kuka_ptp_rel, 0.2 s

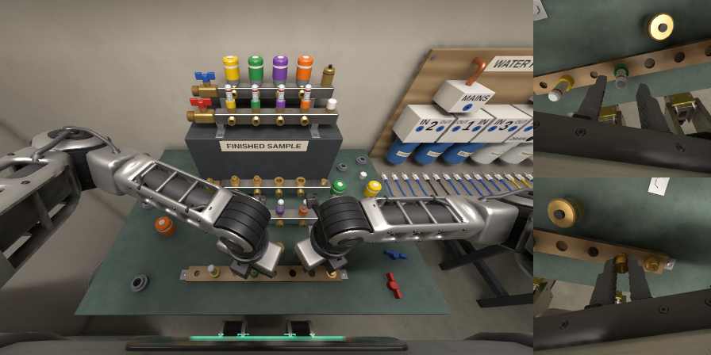R joints 53 41 -88 137 55 -94 69, 239 -113 878, 0 0 -100, 43 -90 0, 16. L joints 74 19 -103 130 66 -86 89, 226 30 896, 0 -1 -100, -42 -91 0, 39. Torso joints 463. Base. Head 0 50. Camera 117 0 1332, 64 0 -77, 0 -100 0

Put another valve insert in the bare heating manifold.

R: PTP_REL {A1 3.78, A2 -2.07, A3 4.15, A4 -2.47, A5 6.42, A6 -2.19, A7 -1.55}
R: GRIP(0.0)
L: PTP_REL {A1 -0.15, A2 0.01, A3 -0.19, A4 0.57, A5 -0.32, A6 -0.17, A7 0.58}
